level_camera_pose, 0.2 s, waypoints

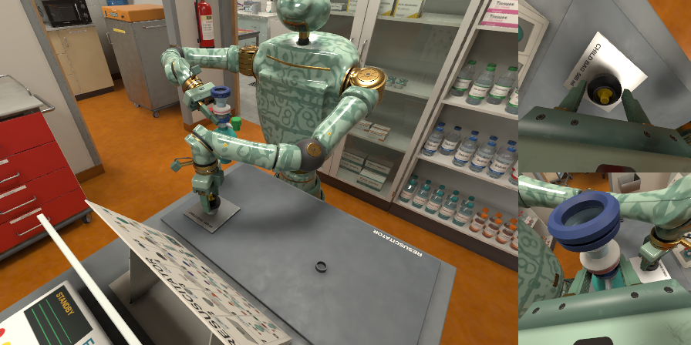R -112 362 759, 69 50 -52, -60 0 -80, 45. L -139 559 587, 1 100 0, 20 0 98, 65. Base. Camera 625, 1 61 79, 100 -2 0
R472591440569550448440500420045 L465640397501600500520500598065 B500500500

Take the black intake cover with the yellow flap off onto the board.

R472590440569550448440500420039 L465640397501600500521500598062
